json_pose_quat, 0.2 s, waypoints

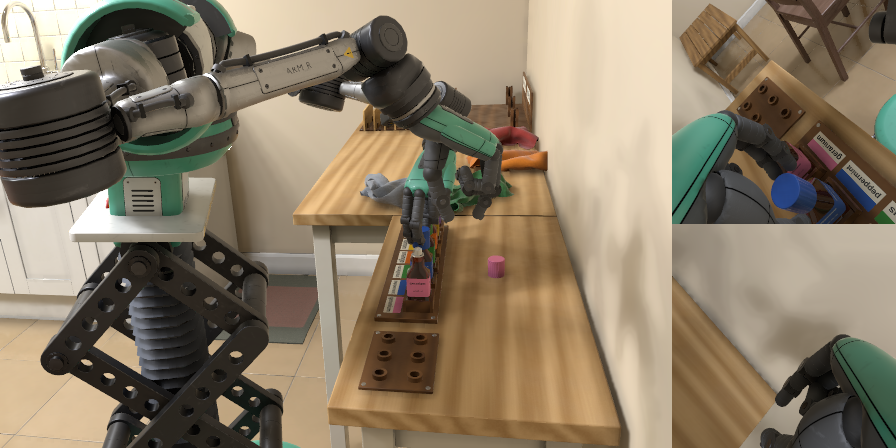R 404 -330 253, 0 1 -100, 100 0 0, 11, tips 15 29 124, 15 65 126, 6 44 74, -10 40 66, -21 39 60. L 415 -41 114, -1 2 -100, 52 86 1, 37, tips 15 -21 125, 23 -73 126, 6 -73 125, -10 -40 66, -22 -39 60. Camera 199 -1050 524, 7 93 -35, 99 -10 -7
{"right": {"position": [0.404, -0.330, 0.253], "rotation": [0.003, -0.708, -0.706, -0.002], "gripper": 0.011, "thumb": [0.015, 0.029, 0.124], "index": [0.015, 0.065, 0.126], "middle": [0.006, 0.044, 0.074], "ring": [-0.010, 0.040, 0.066], "little": [-0.021, 0.039, 0.060]}, "left": {"position": [0.415, -0.041, 0.114], "rotation": [0.005, -0.269, -0.963, -0.007], "gripper": 0.037, "thumb": [0.015, -0.021, 0.125], "index": [0.023, -0.073, 0.126], "middle": [0.006, -0.073, 0.125], "ring": [-0.010, -0.040, 0.066], "little": [-0.022, -0.039, 0.060]}}

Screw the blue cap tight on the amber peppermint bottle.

{"right": {"gripper": 0.010, "index": [0.015, 0.065, 0.125]}, "left": {"position": [0.414, -0.041, 0.114], "rotation": [0.002, -0.029, -1.000, -0.002], "index": [0.023, -0.073, 0.125], "ring": [-0.010, -0.040, 0.065]}}
